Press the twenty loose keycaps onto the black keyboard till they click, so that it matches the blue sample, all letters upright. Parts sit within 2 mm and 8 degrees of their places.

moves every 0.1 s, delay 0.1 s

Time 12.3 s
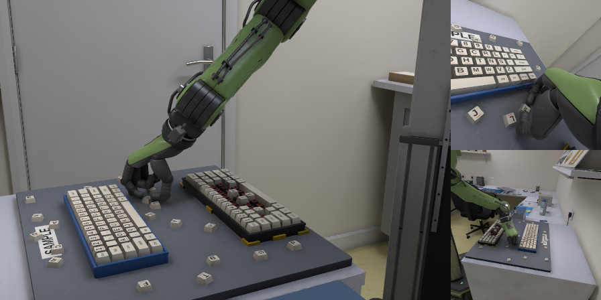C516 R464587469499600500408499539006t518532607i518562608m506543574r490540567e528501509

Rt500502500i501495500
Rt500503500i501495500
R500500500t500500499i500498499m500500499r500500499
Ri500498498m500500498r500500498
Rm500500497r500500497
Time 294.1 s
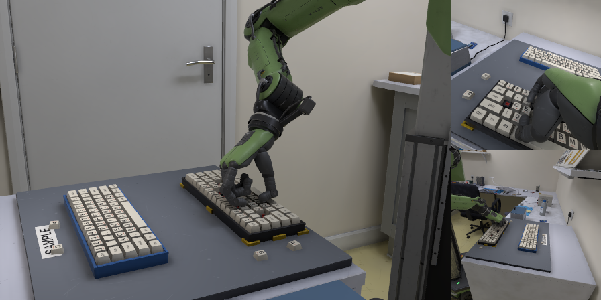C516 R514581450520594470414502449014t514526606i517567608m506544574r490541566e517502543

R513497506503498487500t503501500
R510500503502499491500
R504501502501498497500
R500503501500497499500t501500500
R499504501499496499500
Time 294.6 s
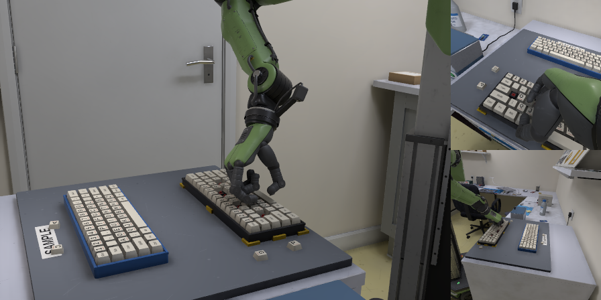C516 R519580452534591475418516445013t517527606i517567608m506544574r490541566e507490536

R499504500498497499500
R499504501498497499500i500501501
R500505502499497499500i499502502
R500505502499497499500i499503503
R500505502i499504504
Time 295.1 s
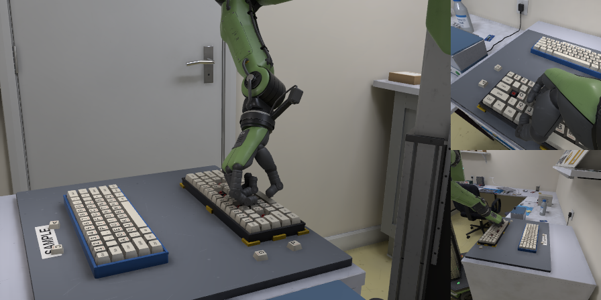C516 R518582452537589475422515440012t517527606i518564605m506544574r490541566e507490537

Ri499505505
Ri498506506
Ri498507506
R500504503i498508507
R499504503502500498500i498509507
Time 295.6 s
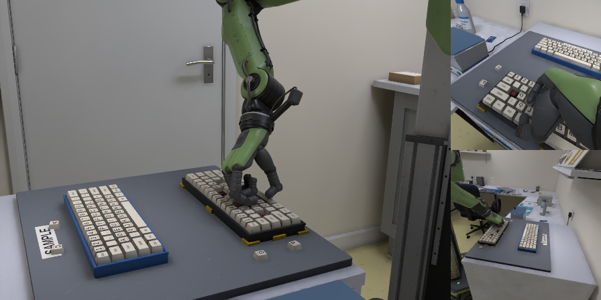C516 R518582452536589474422514439012t517527606i518564605m506544574r490541566e508491538

R498504503502501498500i498510507
hold
Ri498511507
R500504503500498498500i497512508
R502504502499497497500i497513508
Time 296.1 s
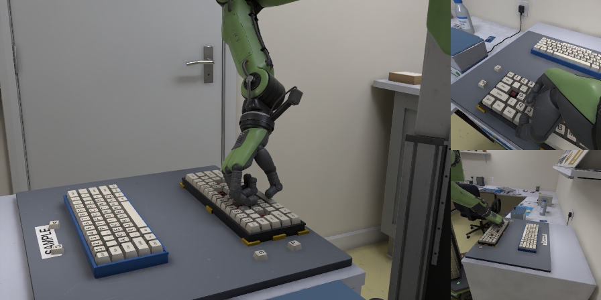C516 R518582452536589473422513439012t517527606i518564606m506544574r490541566e508491538

Ri497514508
R502504501502499498500i497515508
R503499501504504500500
R502494500506508501500i497516508
R496490498506510501500
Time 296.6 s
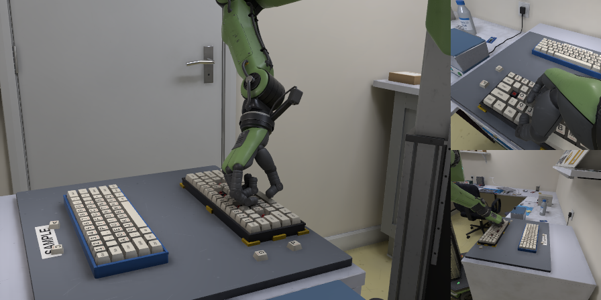C516 R519580452535590473420514442014t517527606i517568610m506544574r490541566e508491537

R491489496504509501500
R494492497502505500500i500498499
Ri502490495
Ri502489495
R500500501
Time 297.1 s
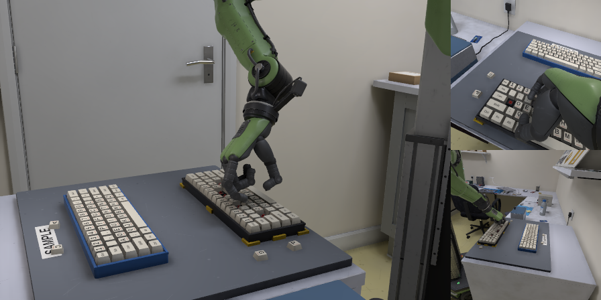C516 R516577451531592474414516451016t517527606i516572610m506544574r490541566e503486532

hold
Ri500499499
hold
hold
hold
R500499500
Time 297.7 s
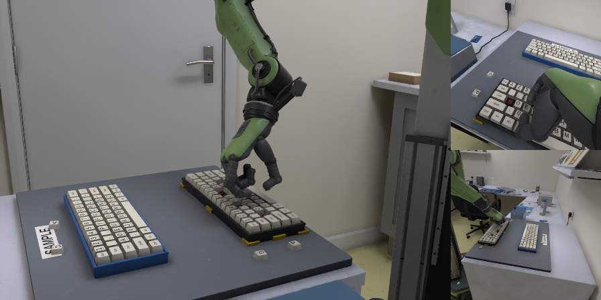C516 R516577451531592475414516451014t517527606i517567608m506544574r490541566e503486532

R500496500
R500491500e501492501
R500485500e500486500
R500479500e499480499
R500474500e497475497
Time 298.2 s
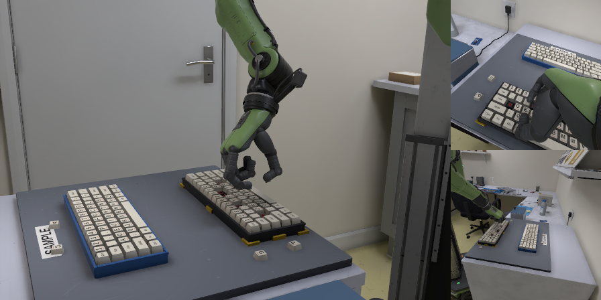C516 R516571451531592474414516451014t517527606i517567608m506544574r490541566e503480532

R500472500e496473495
R500473501e497475497
R500474502e499477499
R500476502e500478500
R500475502e500478500
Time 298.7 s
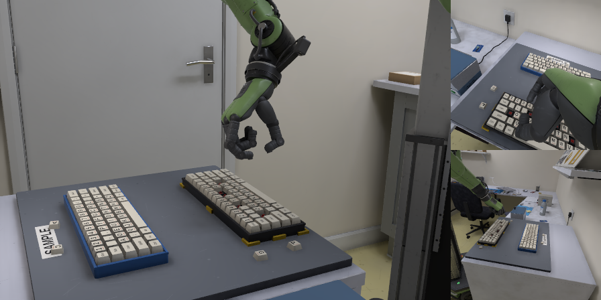C516 R516557450531592475414516452014t517527606i517567608m506544574r490541566e502466531

R499476502e501479501
R499476502e500479501
R499475502e500477499
R500475501e499477499
R500476502e500478500
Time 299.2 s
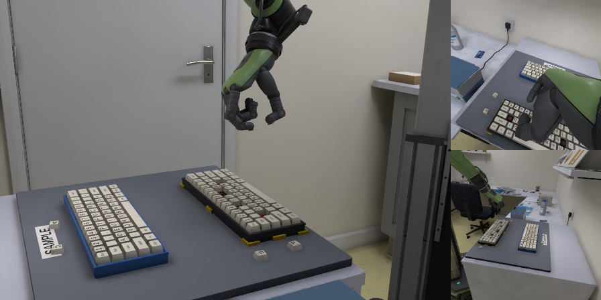C516 R516545450530592475414516452014t517527606i517567608m506544574r490541566e502454530

R499478502e502480502
R499482502e505484507
R500487501e505490506
hold
hold
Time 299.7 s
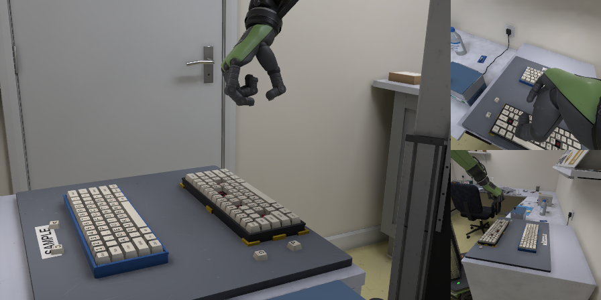C516 R516537451531591474414515451014t517527606i517567608m506544574r490541566e504446533

hold
hold
hold
R497508507502498501500
R492517514503496502500
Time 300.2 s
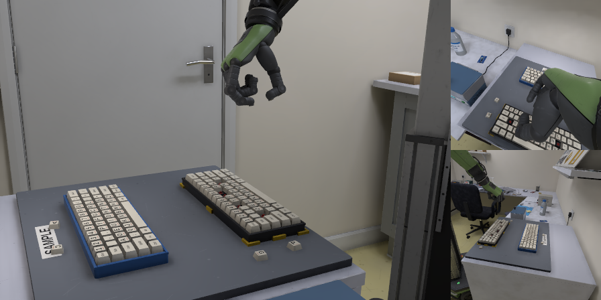C516 R516538452531592476415516450014t517527606i517567608m506544574r490541566e504447533

R488525521504495503500
R486529527504494504500
R485531531505492504500
R484532534505492504500
R483531536504492505500
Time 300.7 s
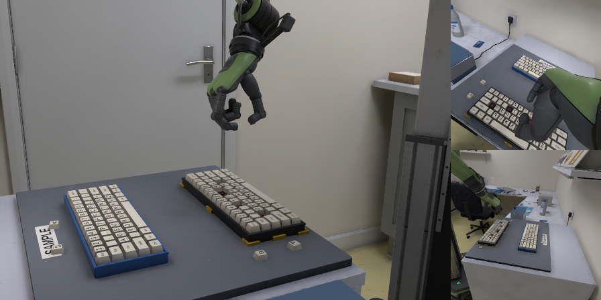C516 R508554467527595487420514441014t517527606i517567608m506544574r490541566e512453541

R483529537504492505500
R483528538504492506500
R484528539503492506500
R484526539503492506500
R485524541503493507500
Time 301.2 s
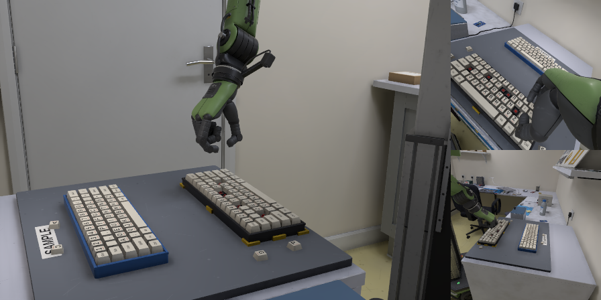C516 R498569488518598496429510430014t517527606i517567608m506544574r490541566e522461548

R486523540503493507500
R487521538503494507500
R489517531502495507500
R492512524502496505500
R496507513501498503500
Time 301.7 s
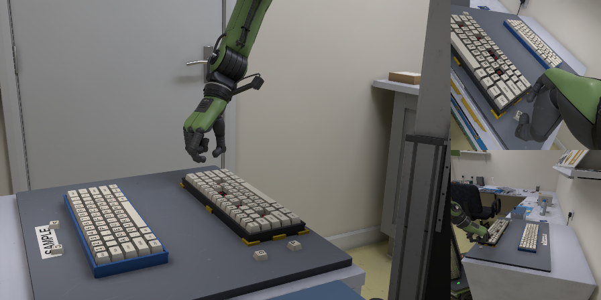C516 R491579507507600501436505423014t517527606i517567608m506544574r490541566e531468551

R499502504
hold
hold
hold
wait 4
R500508495499502503500
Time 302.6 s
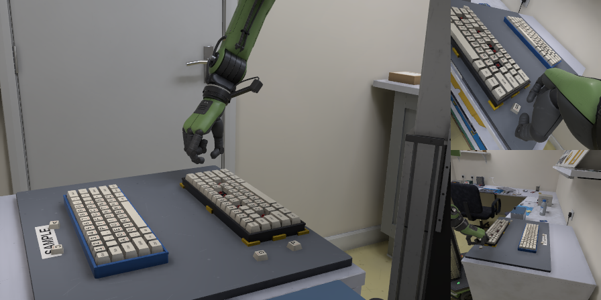C516 R491580508506600502436505423014t517527606i517567608m506544574r490541566e531469551

R500516490498504505500
R501518491498503505500
R501515495500502504500
R501509498
R500503499500500501500
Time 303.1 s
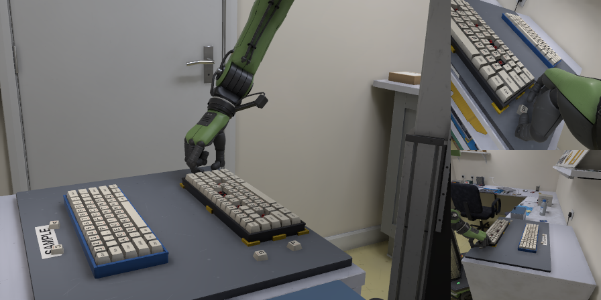C516 R491587505499600500433499426014t517527606i517567608m506544574r490541566e539480549

hold
hold
Rt500504500i500496500
R500500501i500495500
Rt500504500i501495500
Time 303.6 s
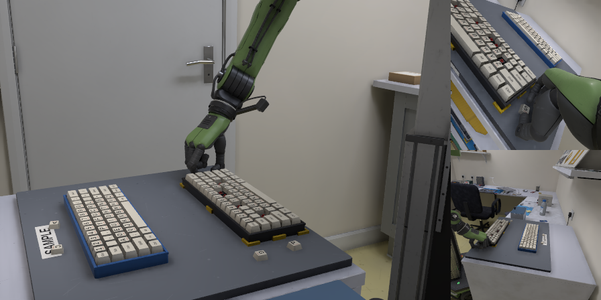C516 R491588505498600500433499426009t517530606i518564608m506544574r490541566e539480549

Ri501495500
Rt500502500i501495500
Rt500502500i500495500
Rt500503500i500495500
Rt500500499i500499499m500500499
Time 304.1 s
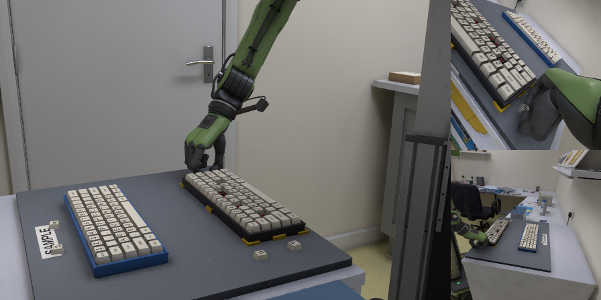C516 R491587505498600499433498426004t517532607i518558609m506544574r490541566e539480549

R501500500i501499498m500500498r500500498
R501499500t501501498i501498498m500500497r500500497
R500497500500499500500t500503499i500497499m500500497
R500495500500498500500t500503499m500500497r500500497
R500494500500497500500m500500497
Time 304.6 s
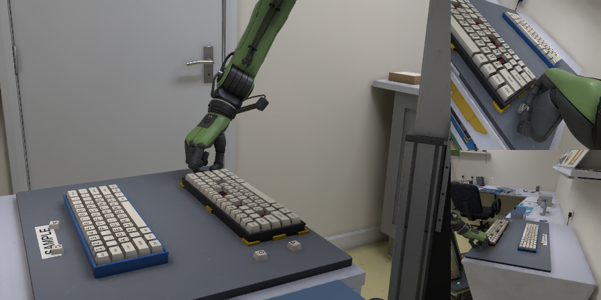C516 R491586505499600500434499425004t518532607i518559608m507544570r490541562e538478549

R500494499500496500500
R500494499500496500500
R501496500
R501498500
hold
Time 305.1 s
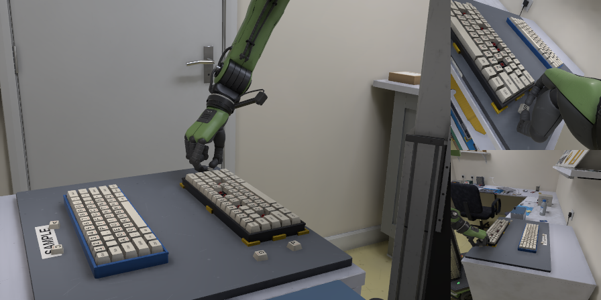C516 R491584505499600500438499422004t518533607i518559608m507544568r490541561e536476550

hold
R500496500501497500500
R500491499501495500500
R500488494501494499500
R500487488500495499500
R500489481500499500500
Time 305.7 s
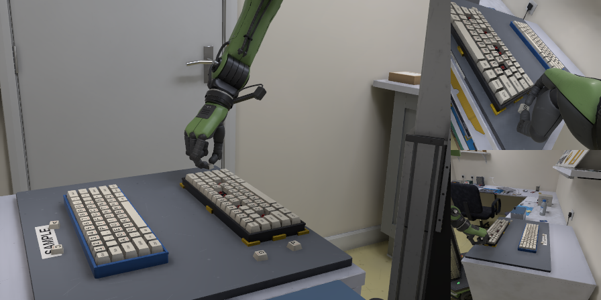C516 R491580502500600501444500417004t518533607i518559608m507544568r490541561e532471550

R502493477500503500500
R503496476499506501500
R503498477499507501500
R503498477499508501500
R504498478499508501500
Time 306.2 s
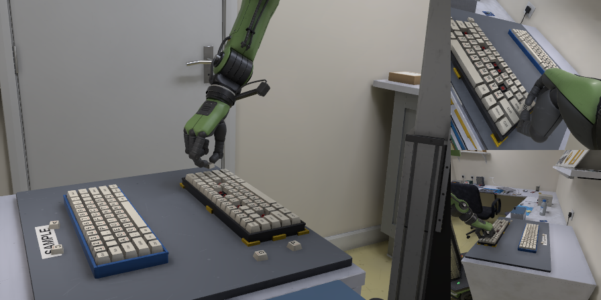C516 R492577491499600500437499422004t518533607i518559608m507544568r490541561e533474549

R504499479499507501500
R505500480500507501500
R506500479500508501500
R506500480500508500500
R506501480500508500500
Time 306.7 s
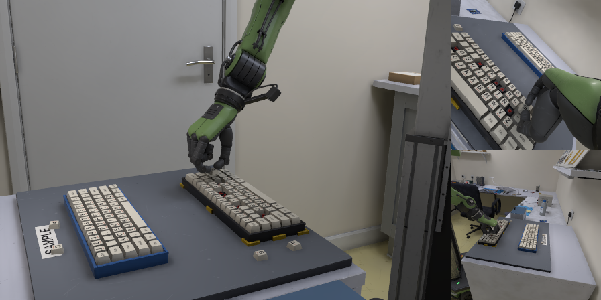C516 R495577479498600500425498433004t518533607i518559608m507544568r490541561e539482547

R506502480500508500500
R506502481500508499500
R506502483500507499500
R505502486501506499500
R504501489501505499500
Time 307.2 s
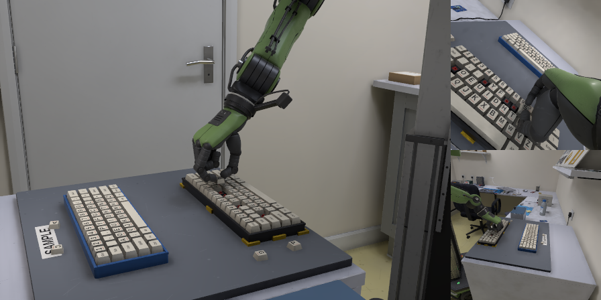C516 R498578470499600500418499443004t518533607i518559608m507544568r490541561e546493541

R503501493
hold
R500500500
hold
hold
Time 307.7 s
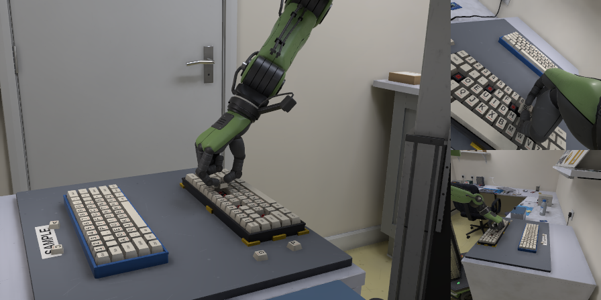C516 R499579468500600501416501446004t518533607i518559608m507544568r490541561e547495540

hold
R500500500
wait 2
B500500494
R500500500 B500500481
B500500467
R500500501 B500500462
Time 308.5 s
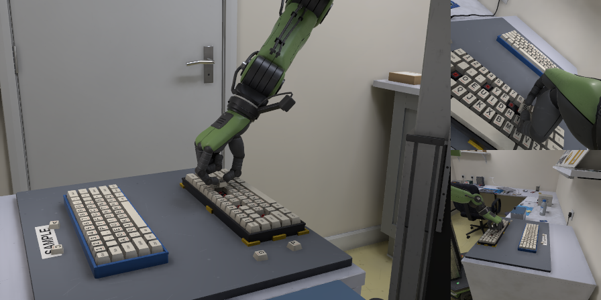C516 R498579474500600501413501450004t518533607i518559608m507544568r490541561e550495543

B500500470
hold
hold
hold
hold
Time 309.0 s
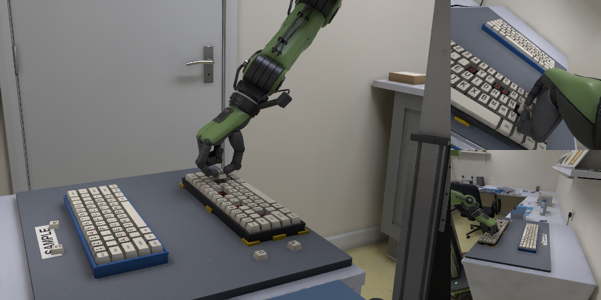C516 R498579481500600501411500455004t518533607i518559608m507544568r490541561e554495547

hold
hold
R500503500
R499506499
R499506499500501500500
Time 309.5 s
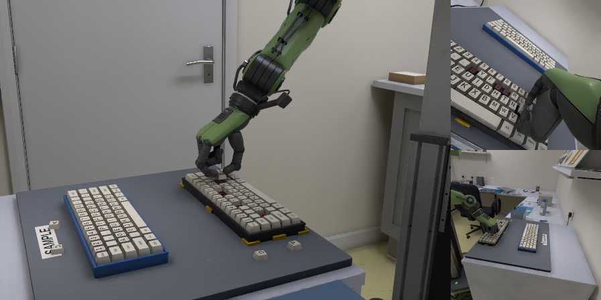C516 R498580480500600501411500455004t518533607i518559608m507544568r490541561e554495546

R500504499
R500502500500501500500
hold
hold
hold
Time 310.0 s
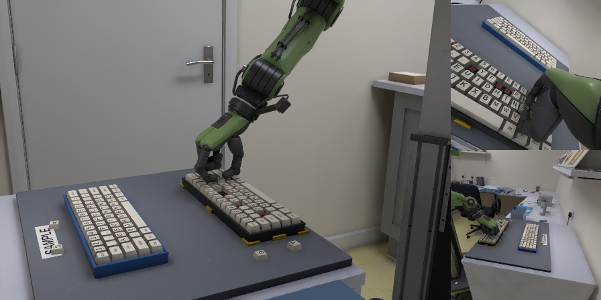C516 R498581480500600501410501456004t518533607i518559608m507544568r490541561e555496545

R500501500
R500501501
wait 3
R501501500
R501502500
hold
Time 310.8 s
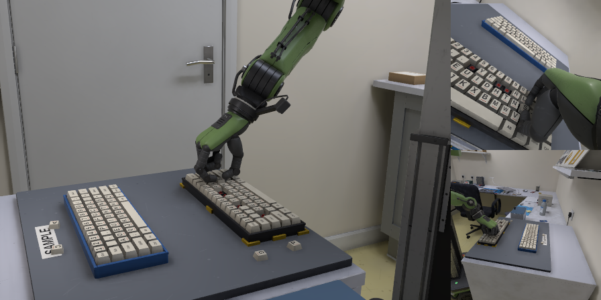C516 R498582480500600501410501456004t518533607i518559608m507544568r490541561e555497545

hold
hold
Rt499501499i500498499
R500500500t500500499i500500501
Rt500498500i500502500
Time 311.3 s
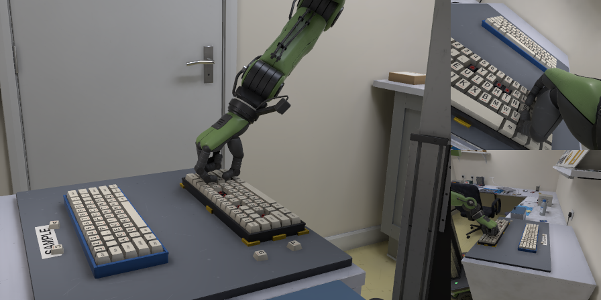C516 R498582480500600501410501456004t517533607i518559608m507544568r490541561e555497545

Rt500497500i499503500
R501500500500500500500t500496501i499505500
Rt500495501i499508500m500500502r500500501
Rt500497500i499508500m500500504r500500503
Rm500500504r500500504
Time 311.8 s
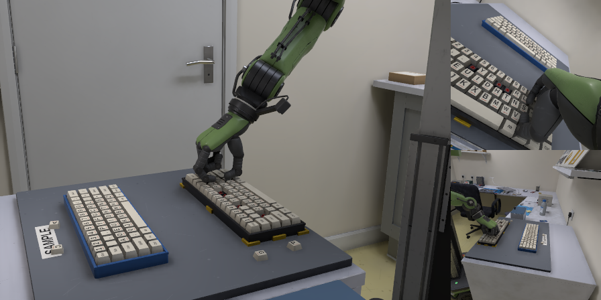C516 R498582480501600501410501456013t517527607i517566608m507544570r490541562e555496545

R501500500501501500500i500501500m500500503
R504496501504503498500i500499500r500500502
R508493502508506497500i500498500m500500501
R512494502510509495500
R514497502510511494500m500500501
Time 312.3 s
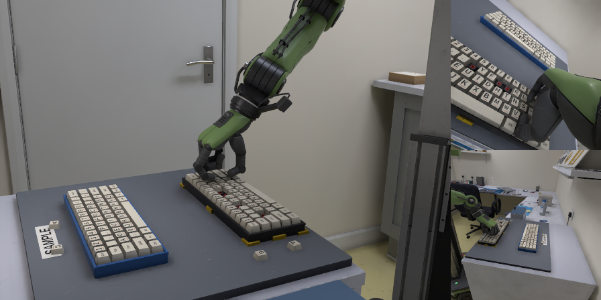C516 R500580482504600509408507462014t517526607i517567608m507544573r490541566e556498544

R510500501506508496500
R504502501
R501504500
R500504500500499500500
R500505500
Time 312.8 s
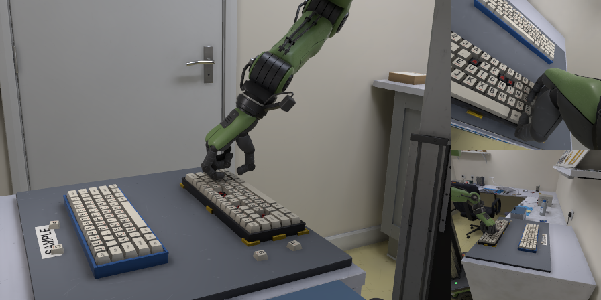C516 R504580482510598515405514471014t517527607i517567608m507544574r490541566e558500541

R501506500500499500500
R501508500
R502509501500499499500i500501502
R502509501i499503503
hold
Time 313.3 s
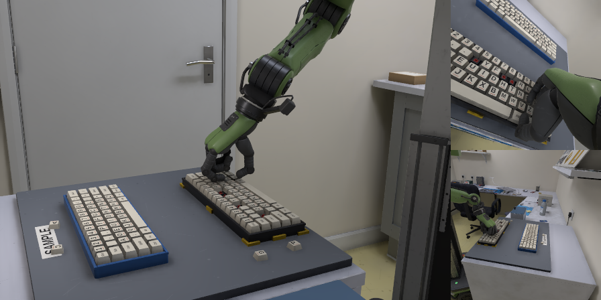C516 R504582482509599514406513470013t517527607i518565605m507544574r490541566e558501541

Ri499504505
R502507501501500499500i499505505
Ri499505506
R501507502i499506506
R500507503501501499500i498507506
R500508503i498508506
R501508503i498509506
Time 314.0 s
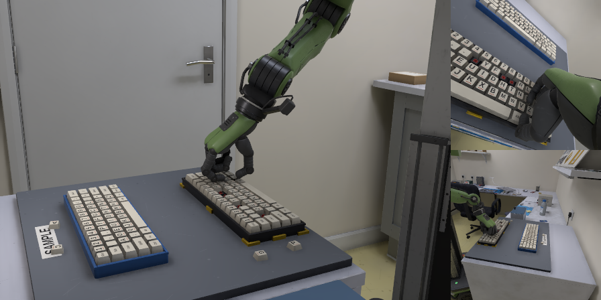C516 R503582482509599513405513470012t517527607i518564606m507544574r490541566e558500541

R503508501i498510507
R505508499501499498500i498511507
hold
R503508499i498511506
R502502500502501499500
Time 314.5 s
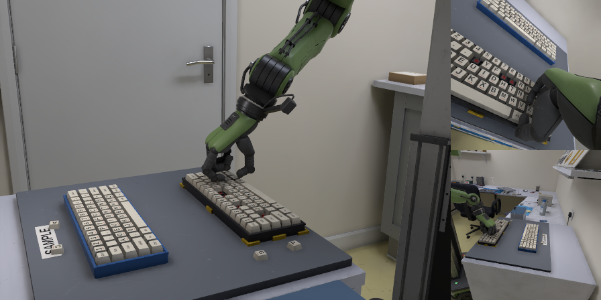C516 R504581482509599513406513469013t517527607i517566608m507544574r490541566e558500542

R500495500503502499500
R494491499503504500500
R491490497503504500500
R495492497i501494497
R499496499501501500500i502492495
